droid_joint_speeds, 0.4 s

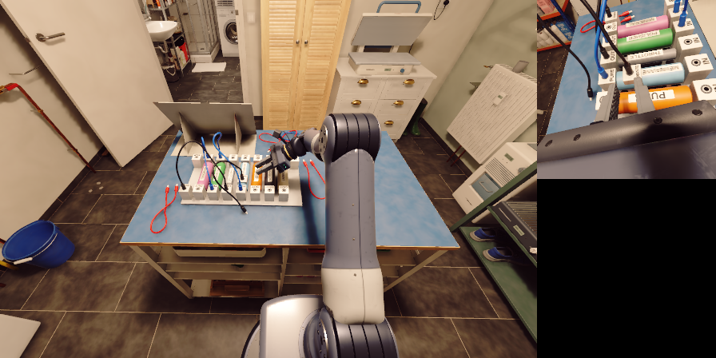R joints -2 56 66 59 77 59, 594 201 126, -10 83 -55, 99 13 2, 25. Torso joints 517. Base. Camera 21 155 692, 67 1 -74, 2 -100 0

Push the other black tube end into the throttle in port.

[-0.16, -0.54, 0.66, -0.13, -0.55, 0.37, 0.78, -0.001, 0.000, 0.000, 0.000]
